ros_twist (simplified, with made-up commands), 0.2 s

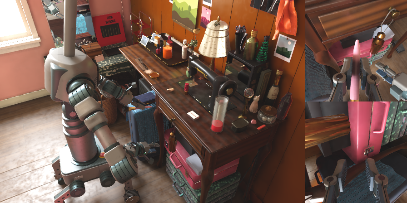R 405 -202 493, 79 30 -54, -54 -7 -84, 31. L 379 -82 734, 74 -24 -63, -32 -95 -1, 12. Base. Camera 72 -1133 1619, 26 74 -62, 93 -35 -3

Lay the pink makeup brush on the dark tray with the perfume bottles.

right_twist: {linear: {x: 0.000, y: -0.002, z: 0.094}, angular: {x: 0.00, y: 0.00, z: 0.00}}
right_gripper: {position: 0.031}
left_twist: {linear: {x: -0.001, y: 0.000, z: 0.093}, angular: {x: 0.00, y: 0.00, z: 0.00}}
left_gripper: {position: 0.000}
cmd_vel: {linear: {x: 0.000, y: 0.000}, angular: {z: 0.00}}
